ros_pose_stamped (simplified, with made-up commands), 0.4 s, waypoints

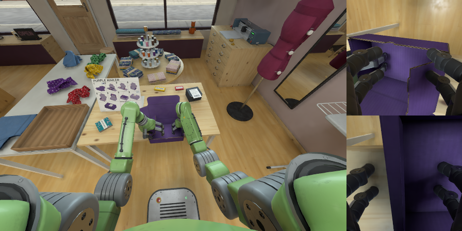R 540 -91 17, 0 1 -100, -2 100 1, 85, tips 18 -48 147, 18 53 147, -18 52 147, -18 -47 146. L 462 75 137, 1 -37 -93, -1 93 -37, 59, tips 18 38 147, 18 -38 147, -18 -38 146, -18 40 147. Base. Camera 104 -3 777, 61 -4 -79, -7 -100 0
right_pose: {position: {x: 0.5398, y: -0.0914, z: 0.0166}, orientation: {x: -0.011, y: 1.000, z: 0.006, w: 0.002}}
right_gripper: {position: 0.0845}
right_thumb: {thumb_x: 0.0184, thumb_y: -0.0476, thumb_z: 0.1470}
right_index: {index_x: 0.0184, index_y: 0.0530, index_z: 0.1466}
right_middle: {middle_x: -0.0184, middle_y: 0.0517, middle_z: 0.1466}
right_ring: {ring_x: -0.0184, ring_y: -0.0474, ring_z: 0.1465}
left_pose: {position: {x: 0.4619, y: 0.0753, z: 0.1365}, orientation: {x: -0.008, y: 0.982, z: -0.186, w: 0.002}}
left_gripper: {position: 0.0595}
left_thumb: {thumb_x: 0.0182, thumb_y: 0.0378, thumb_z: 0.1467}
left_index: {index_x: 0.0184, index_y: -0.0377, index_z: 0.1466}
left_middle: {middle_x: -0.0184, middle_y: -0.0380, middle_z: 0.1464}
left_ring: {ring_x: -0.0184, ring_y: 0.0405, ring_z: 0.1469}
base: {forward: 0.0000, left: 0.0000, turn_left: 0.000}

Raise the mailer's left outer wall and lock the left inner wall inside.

right_pose: {position: {x: 0.5378, y: -0.0954, z: 0.0063}, orientation: {x: -0.009, y: 1.000, z: -0.013, w: 0.001}}
right_gripper: {position: 0.0703}
right_index: {index_x: 0.0184, index_y: 0.0411, index_z: 0.1479}
right_middle: {middle_x: -0.0184, middle_y: 0.0488, middle_z: 0.1480}
right_ring: {ring_x: -0.0184, ring_y: -0.0475, ring_z: 0.1467}
left_pose: {position: {x: 0.4659, y: 0.0469, z: 0.0965}, orientation: {x: -0.008, y: 0.985, z: -0.175, w: 0.002}}
left_thumb: {thumb_x: 0.0182, thumb_y: 0.0380, thumb_z: 0.1467}
left_index: {index_x: 0.0184, index_y: -0.0380, index_z: 0.1466}
left_middle: {middle_x: -0.0184, middle_y: -0.0383, middle_z: 0.1465}
left_ring: {ring_x: -0.0184, ring_y: 0.0344, ring_z: 0.1458}
